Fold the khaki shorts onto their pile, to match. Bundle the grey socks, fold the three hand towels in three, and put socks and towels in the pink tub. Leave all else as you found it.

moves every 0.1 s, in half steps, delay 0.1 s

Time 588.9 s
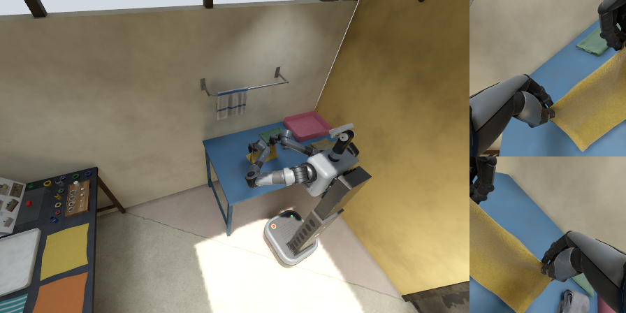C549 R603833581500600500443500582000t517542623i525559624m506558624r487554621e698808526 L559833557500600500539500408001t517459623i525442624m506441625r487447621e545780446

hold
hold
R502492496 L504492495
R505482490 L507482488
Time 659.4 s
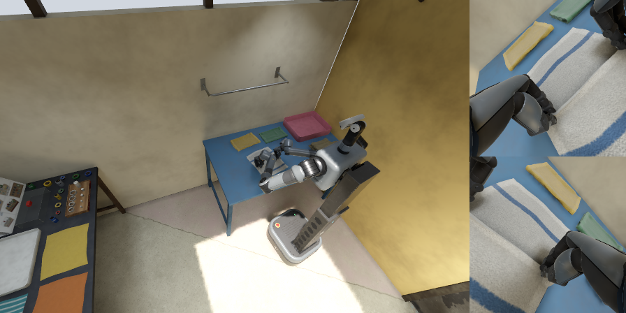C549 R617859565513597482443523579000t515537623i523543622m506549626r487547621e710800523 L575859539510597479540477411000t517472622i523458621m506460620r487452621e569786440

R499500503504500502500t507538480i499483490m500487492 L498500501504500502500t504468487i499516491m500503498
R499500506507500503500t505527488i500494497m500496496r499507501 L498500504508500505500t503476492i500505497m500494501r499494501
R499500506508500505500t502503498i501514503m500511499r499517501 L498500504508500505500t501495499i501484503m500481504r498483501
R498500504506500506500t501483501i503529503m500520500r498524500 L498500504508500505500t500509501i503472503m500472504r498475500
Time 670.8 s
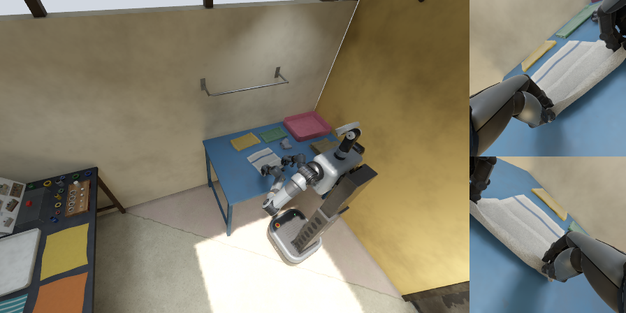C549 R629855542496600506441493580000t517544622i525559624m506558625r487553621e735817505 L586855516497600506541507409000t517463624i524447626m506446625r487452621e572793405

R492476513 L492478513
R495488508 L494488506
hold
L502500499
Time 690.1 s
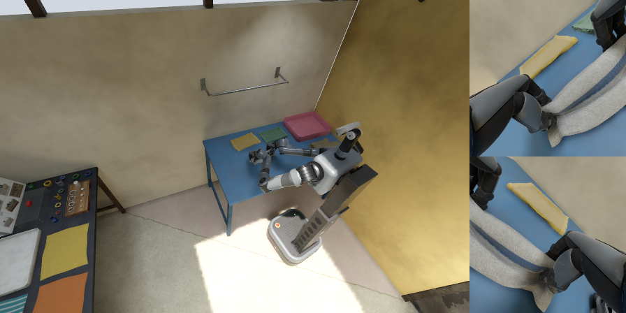C549 R601862584499600501441499581011t515528623i524556625m506557626r487552621e701805533 L563862560500600501547501412008t516471624i524447625m506446626r487450622e571799449

Rt507544479 Lt506454478i498527486m500517491
Ri498474487 Li498527486
Rt507545479 Lm500517492
hold
Li498527486m500517491
Ri498474487m500483492 Lt507453477
Lm500517491
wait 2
Ri498473487m500483491
Rt507546478
hold
Rm500482491
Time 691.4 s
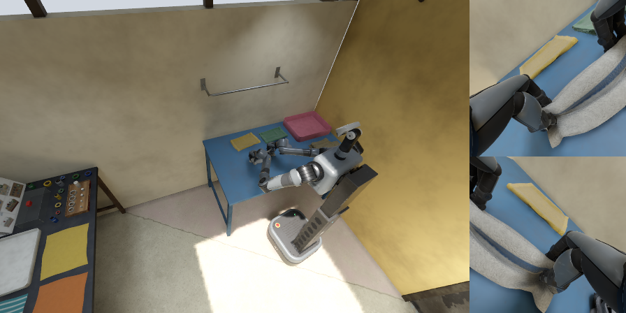C549 R601862584499600501441498581011t515528624i524554626m506556626r487552621e701805533 L563862560500600501547501412007t516472624i524448625m506447626r487450621e571799449

hold
hold
hold
Ri498473487
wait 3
Rt508548478
hold
Rm500482491
Ri498473486
Rt508548477i498472486
hold
hold
R507502503m500481490 L498500497
R507492503 L498490497
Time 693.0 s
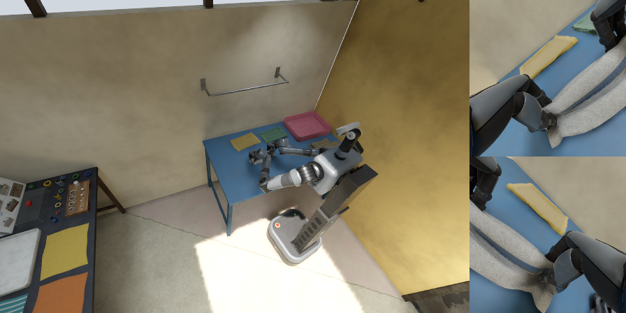C549 R601861584499600501441499581011t515527625i524554626m506555627r487552621e701805533 L563862560500600501547501412007t516472624i524448625m506447626r487450621e571799449

R505478504 L496478498
R504464502 L496466498
R504458502 L498458497
R504458502 L495456496
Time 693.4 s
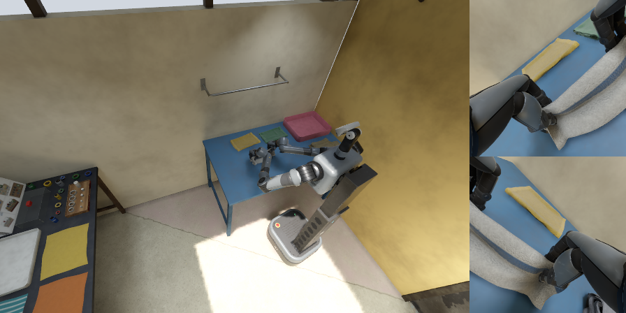C549 R601856584499600500441499581011t515527625i524553626m506555627r487552621e702805534 L563856560500600500547500412007t516472624i524448625m506447626r487450621e569797448

R501458502e504490514 L493458497
R502458503 L496458498
R502458503 L497458499
R504458502 L497458499
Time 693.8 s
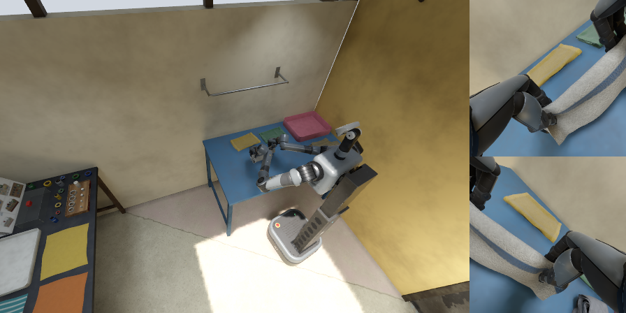C549 R601847584499600500441499581011t515527625i524553626m506555627r487552621e703804536 L563847559500600500547500412007t516472624i524448625m506447626r487450621e567795447

R504466502 L496466498
R504476502 L496476498
R504488502 L496488498
L497494499
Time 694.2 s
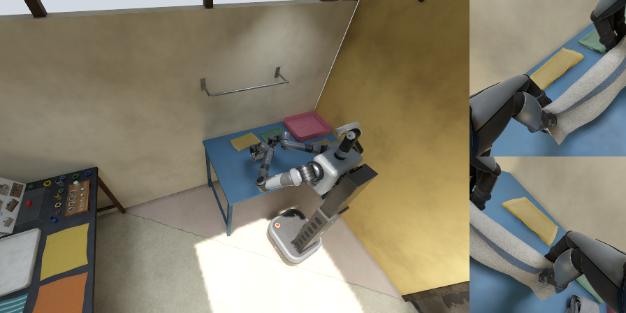C549 R601841584499600500441499581011t515527625i524553626m506555627r487552621e703803537 L563841559500600500547500412007t516472624i524448625m506447626r487450621e565793447

R503498505
hold
hold
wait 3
R508490505 L501490502
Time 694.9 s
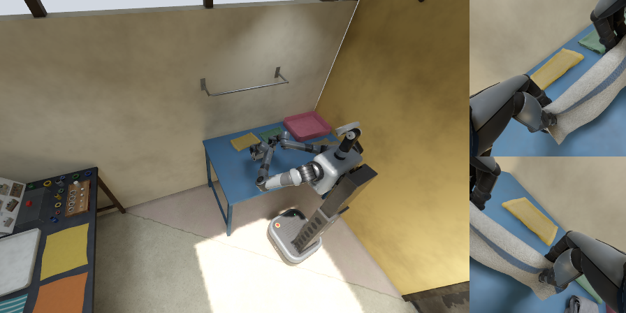C549 R601840584499600500441499581011t515527625i524553626m506555627r487552621e703802537 L563841559500600500547500412007t516472624i524448625m506447626r487450621e565793447

R513478506 L508478505
R518466510 L514464507
R521456510 L518454510e492486513
R523452509 L520450509e491484515
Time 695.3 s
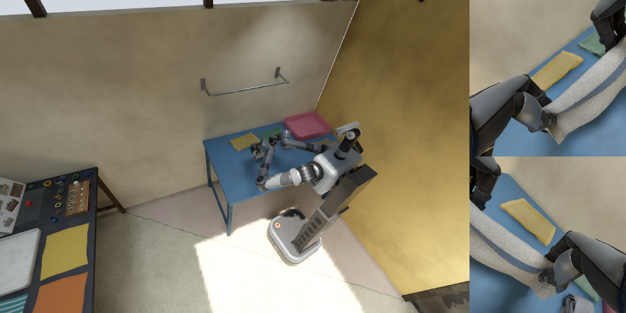C549 R603836585499600500441499581011t515527625i524553626m506555627r487552621e704802538 L565837561500600500547500412007t516472624i524448625m506447626r487450621e565792449

R521454510 L520452509
R517462508 L517460508
R510472505 L512472507
R507486503 L505484504
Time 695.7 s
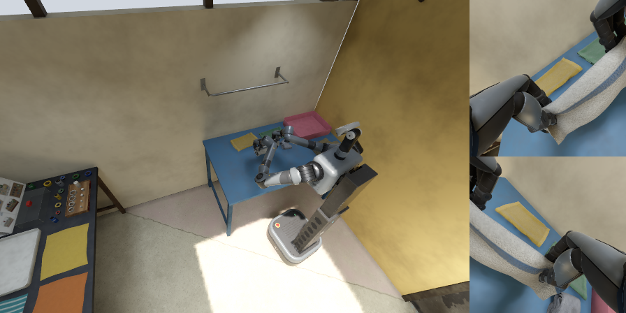C549 R607827587499600500441499581011t515527625i524553626m506555627r487552621e707801540 L569827563500600500547500412007t516472624i524448625m506447626r487450621e564790452

R501496502
hold
R499498498 L499500498
R502498499
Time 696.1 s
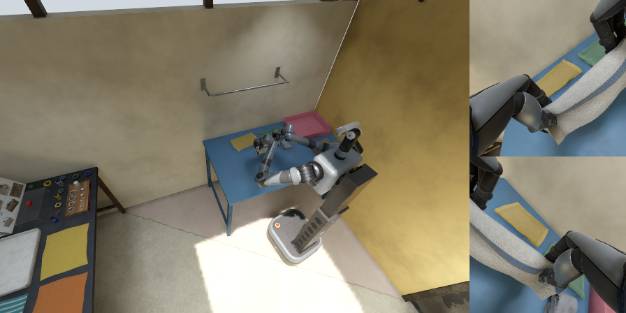C549 R608825588499600500441499581011t515527625i524553626m506555627r487552621e707800541 L570825563500600500547500412007t516472624i524448625m506447626r487450621e564789453

L502500499 B500500494
B500500481
R503500501 L503500501 B500500465
B500500451
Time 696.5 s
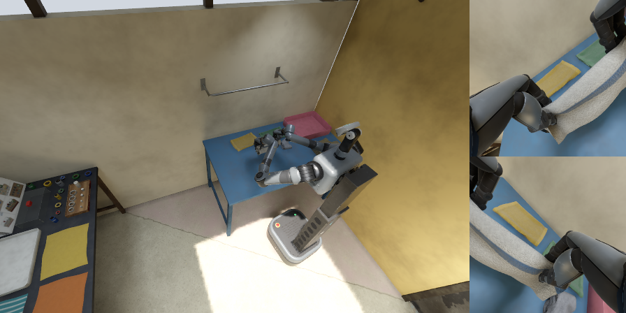C549 R611825589500600501443499582011t515527625i524553626m506555627r487552621e709800540 L572825565500600500545500411007t516472624i524448625m506447626r487451621e564789455

R507500503 L505498504 B500500441
R504500502 B500500433
R503500501 Li498528486 B500500428
L502500499 B500500427
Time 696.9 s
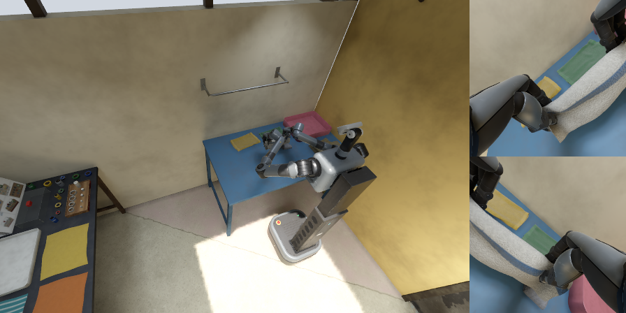C549 R636825598500600501458499591011t513527625i524553626m506555627r487552621e724800534 L594825582500600500530500405007t517472624i524448625m506448626r487451621e567789475

B500500428
Rt510549477 Lt505452477m500517491 B500500433
B500500441
L497498499 B499500451
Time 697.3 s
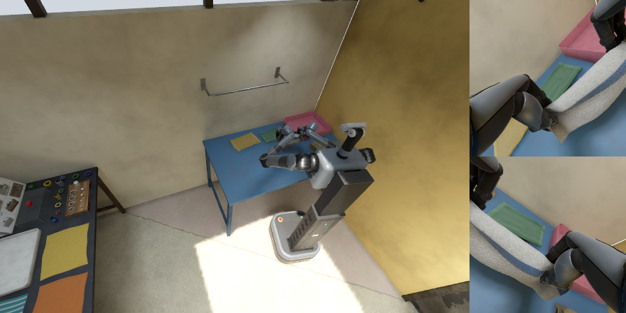C549 R670825604500600501478499598010t511527624i524552625m506555627r487552621e742800522 L626825597500600500509500400007t519472625i524449625m506448626r487452621e576790499

R497498499 B499500464
R496498498 B500500478
L494500499t504452476 B501500492
R496500501 L493500500 B508500500
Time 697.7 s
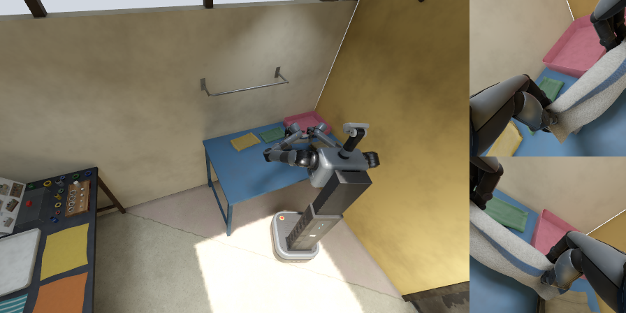C549 R689825604499600501490499599010t510527624i524552625m506555627r487553621e751800514 L644825602500600500497500400006t519472625i524448625m506449626r487452621e583789510

B520500502
B534500501
L501508509 B544500501
B552500501
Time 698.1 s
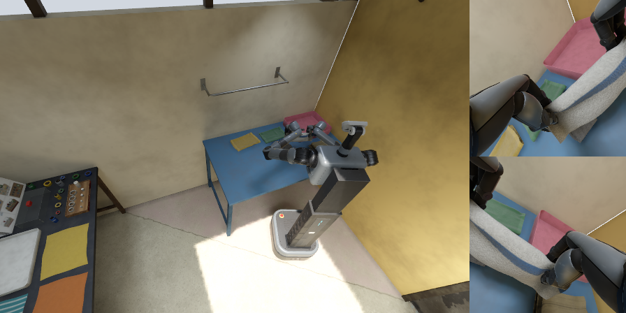C549 R688824611500600501490499600010t510527624i524552625m506555627r487553621e751800522 L644824609500600501496501400006t519472625i524448625m506449626r487452621e583789518

B557500501
B557500500
B554500500
B547500500
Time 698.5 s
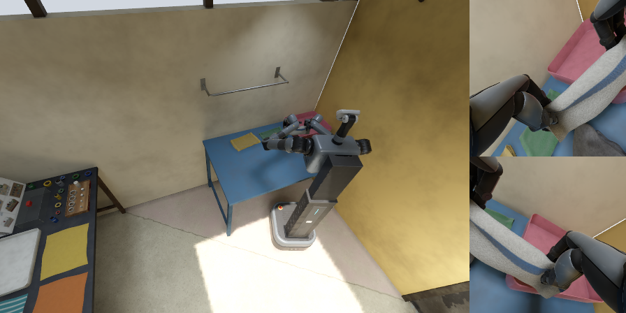C549 R689825636500600501490499600010t510527624i524552625m506555627r487553621e750800546 L644825634500600500496500400006t519472625i524448625m506449626r487452621e583789542

B537500500
B526500500
B513500500
hold
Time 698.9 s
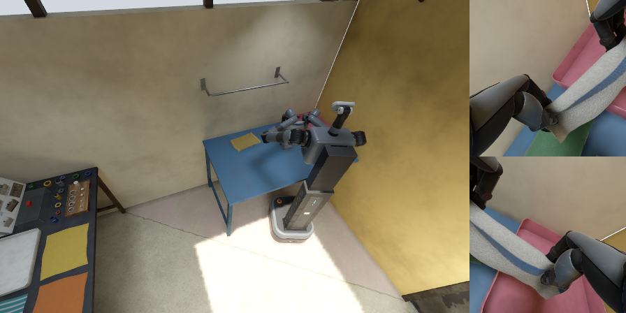C549 R689826654500600500490500600010t510527624i524552625m506555627r487553621e750800563 L644826652500600500496500400006t519472625i524448625m506449626r487452621e583789559

hold
hold
hold
hold
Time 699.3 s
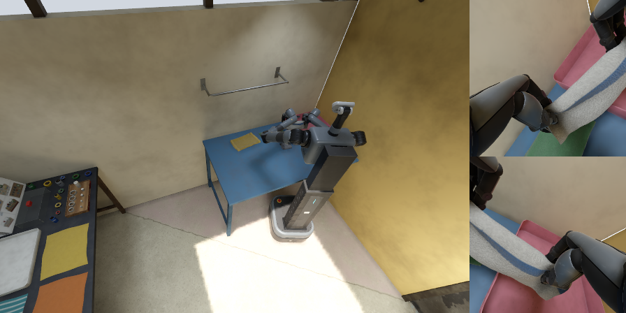C549 R688825653500600501490499599010t510527624i524552625m506555627r487553621e750800564 L643825651500600501497501400006t519472625i524448625m506449626r487452621e582789560

hold
hold
hold
hold
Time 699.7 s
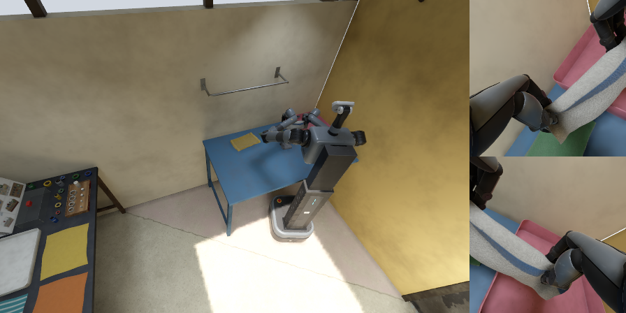C549 R689825654500600501490499600010t510527624i524552625m506555627r487553621e750800564 L644825652500600500496500400006t519472625i524448625m506449626r487452621e583789560

hold
R513500508500498500500 L515500505500498500500
R530498516500494500500 L530500506500494500500
R548498526500490500500 L547498510500490500500
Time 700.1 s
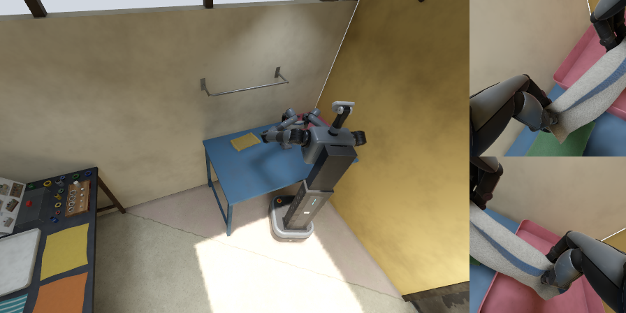C549 R690825654500600501490499599010t510527624i524552625m506555627r487553621e751800564 L645825652500600500497500400006t519472625i524448625m506449626r487452621e584790561

R560498533500488500500 L559498514500488500500
R563498535500486500500 L565498515500488500500
R563498535501486502500 L563498516500488500500
R560498533501486502500 L560498516503488501500
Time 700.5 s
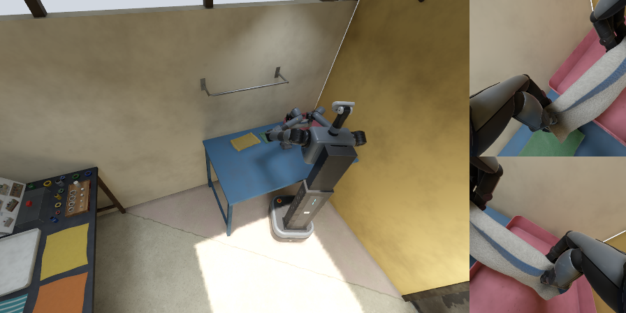C549 R701825661500600500481500598010t511527624i524552625m506555627r487553621e757797565 L657825655500600500506500400006t519472625i524448625m506449626r487452621e594791567

R558498534502488499500 L560500516503488501500
R558498534502488499500 L560500516500488500500
R559502536500486500500 L560504516500488500500
R561512539500488500500 L566514517500488500500e566486524
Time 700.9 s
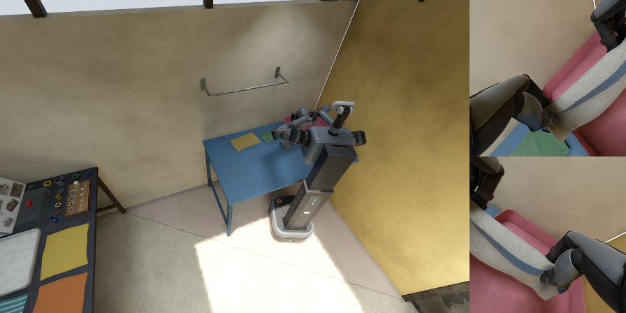C549 R714825669500600501471499596010t512527625i524552625m506555627r487553621e762793566 L670825659500600501515501401007t518472625i524448625m506448626r487452621e608791573

R565520541501488502500 L570524519500488500500e572484522
R560532537501488502500 L565532520502488499500e574488514
R550538532502490499500 L556542516502490499500e568490506
R530544521502492499500 L534548509500492500500
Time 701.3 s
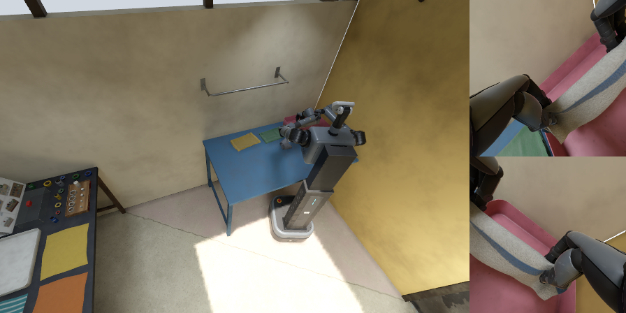C549 R728830678499600500462499593010t513527625i524552625m506555627r487552621e763788570 L685830663500600501525501403007t517472625i524448625m506448626r487452621e623788578

R513550508500494500500 L512550504500494500500
R503560501 L500562500
R497564499 L497568499
R499558498 L497560499
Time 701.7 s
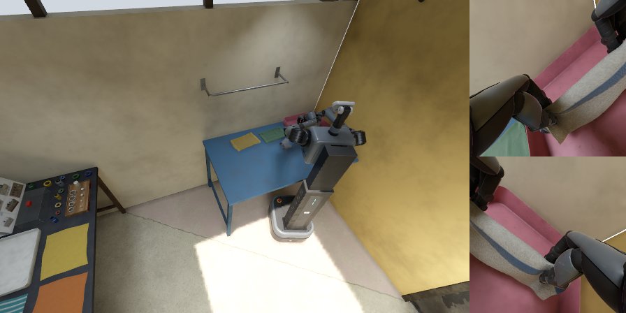C549 R732841681499600500458500591010t513527625i524552625m506555627r487552621e760787572 L690841665499600500529501404007t517472625i524448625m506448627r487451621e632788577

R502544499 L499546498
R500524500 L499524498
L499508498
hold
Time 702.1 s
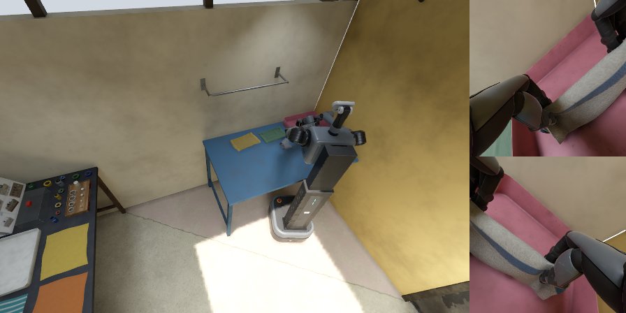C549 R732851681499600500458500591010t513527625i524552625m506555627r487552621e756789572 L690851665499600501529501404007t517472625i524448625m506448627r487451621e635790575

hold
hold
hold
R502498499
hold
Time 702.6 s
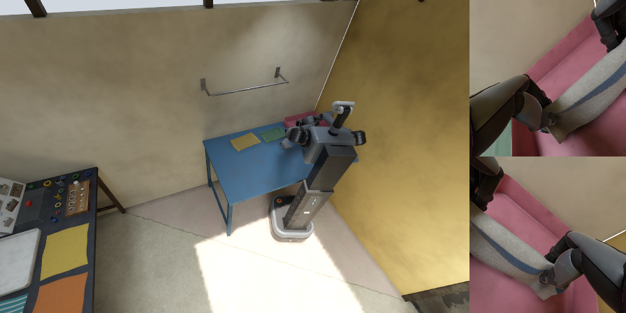C549 R732851681500600500458500591010t513527625i524552625m506555627r487552621e756789572 L690851665500600501529501404007t517472625i524448625m506448627r487451621e635790575

R502498499
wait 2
R501502497 L501502497
R503506493 L501506494
R503510491 L502512492
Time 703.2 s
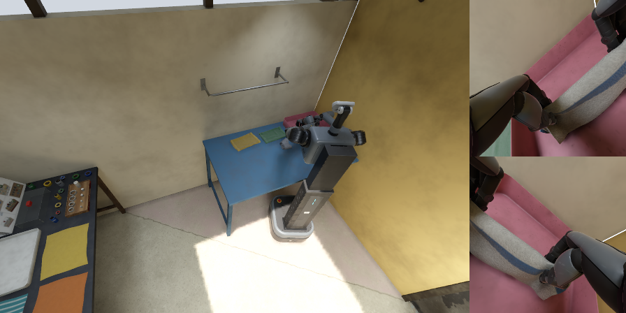C549 R732851680500600500458500591010t513527625i524552625m506555627r487552621e757789572 L690852664500600501529501404007t517472625i524448625m506448627r487451621e635790575

R505514490 L502514489
R505516492 L502514489
R503516493 L502514492
R503516493 L501516494
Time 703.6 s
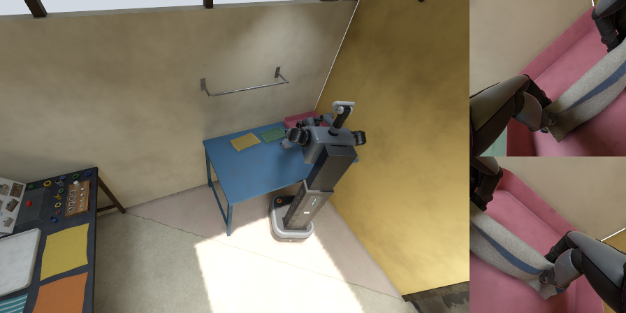C549 R733854678500600500458499591010t513527625i524552625m506555627r487552621e757791570 L690855662500600501529501404007t517472625i524448625m506448627r487451621e635791574

R502516496 L499518496
R502516496 L501518497
R501516497 L501518497
R501516497 L499516498
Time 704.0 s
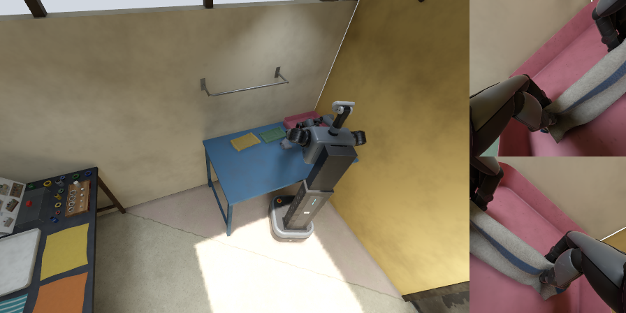C549 R733858677500600500458499591010t513527625i524552625m506555627r487552621e757792569 L691858661500600501529501404007t517472625i524448625m506448627r487451621e636792573

R500514500 L499514498
hold
L498508501
hold
hold
